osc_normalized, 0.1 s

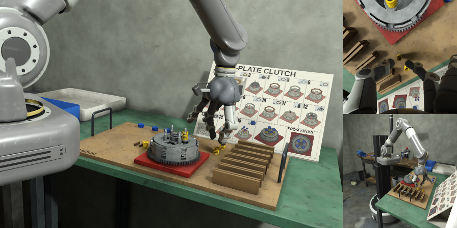R 642 9 74, 0 0 -100, 29 96 0, 27, tips 0 -26 176, 30 125 157, 0 25 178, -30 125 157. Camera -69 -545 360, 66 71 -25, 74 -66 7

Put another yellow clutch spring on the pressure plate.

[0.002, 0.000, -0.031, 0.000, 0.000, 0.000, 0.63, 0.000, 0.000, 0.000, 0.000, 0.000, 0.000, 0.000, 0.000, 0.000, 0.000, 0.000, 0.000]
